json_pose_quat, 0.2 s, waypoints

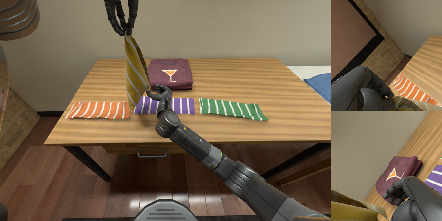R 584 57 972, 70 71 -10, 70 -71 -12, 44, tips 15 17 124, 21 76 126, 4 76 125, -12 77 122, -28 79 109. L 575 127 1226, 5 14 -99, -31 -94 -15, 0, tips 16 -37 126, 21 -52 126, 1 -50 127, -12 -47 122, -28 -49 109. Base. Head 0 46. Camera 96 0 1377, 66 0 -75, 0 -100 0
{"right": {"position": [0.584, 0.057, 0.972], "rotation": [0.296, -0.700, -0.243, -0.603], "gripper": 0.044, "thumb": [0.015, 0.017, 0.124], "index": [0.021, 0.076, 0.126], "middle": [0.004, 0.076, 0.125], "ring": [-0.012, 0.077, 0.122], "little": [-0.028, 0.079, 0.109]}, "left": {"position": [0.575, 0.127, 1.226], "rotation": [0.075, -0.984, 0.160, -0.011], "gripper": 0.000, "thumb": [0.016, -0.037, 0.126], "index": [0.021, -0.052, 0.126], "middle": [0.001, -0.050, 0.127], "ring": [-0.012, -0.047, 0.122], "little": [-0.028, -0.049, 0.109]}, "base": [0.000, 0.000, 0.000], "head": [0.000, 0.799]}

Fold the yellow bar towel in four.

{"right": {"position": [0.590, 0.065, 0.972], "middle": [0.004, 0.077, 0.125]}, "left": {"thumb": [0.019, -0.072, 0.110], "index": [0.019, -0.034, 0.118], "middle": [0.005, -0.039, 0.121], "little": [-0.027, -0.049, 0.109]}}
